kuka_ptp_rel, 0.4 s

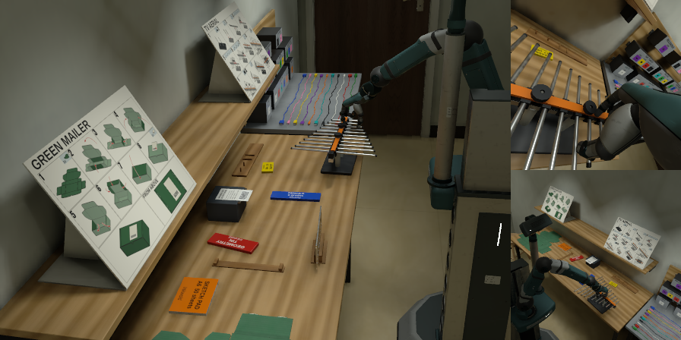R joints -59 18 109 16 0, 338 488 161, 0 1 -100, 52 85 1, 33, tips 15 15 124, 14 82 125, 7 43 74. Torso joints 518. Base. Camera -1736 334 1025, 86 23 -45, 23 -97 -7

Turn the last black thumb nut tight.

PTP_REL {A1 -2.11, A2 -0.50, A3 0.90, A4 -0.48, A5 -0.16}
GRIP(29.9)
SET_index({index_x 0.5, index_y -2.3, index_z 0.0})
